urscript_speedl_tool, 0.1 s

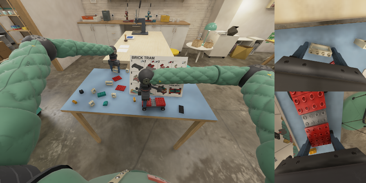R 49 494 414, 0 100 0, 2 0 -100, 63. L -234 521 870, 0 100 0, 93 0 -38, 78. Base. Head 6 43. Camera 540, 0 69 72, 100 0 0

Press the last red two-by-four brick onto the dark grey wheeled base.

speedl(in_tool([0.000, 0.000, 0.000, 0.00, 0.00, 0.00]), a=5) # right
rq_move(75) # right
speedl(in_tool([0.000, 0.000, 0.000, 0.00, 0.00, 0.00]), a=5) # left
rq_move(129) # left
set_base([0.000, 0.000, 0.00])
set_head([0.00, 0.00])
